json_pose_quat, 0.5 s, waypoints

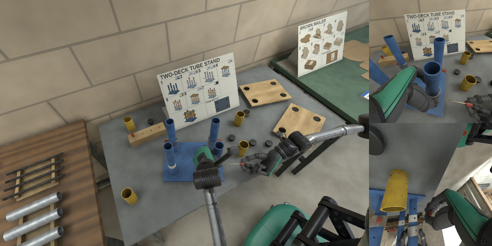R 458 79 91, 64 77 0, -39 33 -86, 6, tips 15 35 124, 24 54 126, 6 57 125, -10 43 56, -22 42 51. L 536 171 138, -15 -51 -85, -98 18 6, 36, tips 15 -20 124, 23 -72 125, 7 -72 125, -10 -43 56, -22 -42 51. Base. Camera 361 445 770, 49 -37 -79, -64 -76 -4
{"right": {"position": [0.458, 0.079, 0.091], "rotation": [0.706, -0.576, 0.408, -0.058], "gripper": 0.006, "thumb": [0.015, 0.035, 0.124], "index": [0.024, 0.054, 0.126], "middle": [0.006, 0.057, 0.125], "ring": [-0.010, 0.043, 0.056], "little": [-0.022, 0.042, 0.051]}, "left": {"position": [0.536, 0.171, 0.138], "rotation": [0.230, 0.622, -0.733, 0.151], "gripper": 0.036, "thumb": [0.015, -0.020, 0.124], "index": [0.023, -0.072, 0.125], "middle": [0.007, -0.072, 0.125], "ring": [-0.010, -0.043, 0.056], "little": [-0.022, -0.042, 0.051]}, "base": [0.000, 0.000, 0.000]}

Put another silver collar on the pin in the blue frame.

{"right": {"gripper": 0.000, "thumb": [0.015, 0.042, 0.122], "index": [0.023, 0.050, 0.124], "middle": [0.006, 0.052, 0.123], "ring": [-0.010, 0.042, 0.057]}, "left": {"position": [0.536, 0.171, 0.098], "rotation": [0.228, 0.623, -0.733, 0.148], "gripper": 0.022, "thumb": [0.016, -0.034, 0.121], "index": [0.023, -0.064, 0.123], "middle": [0.006, -0.066, 0.123], "little": [-0.021, -0.042, 0.051]}}
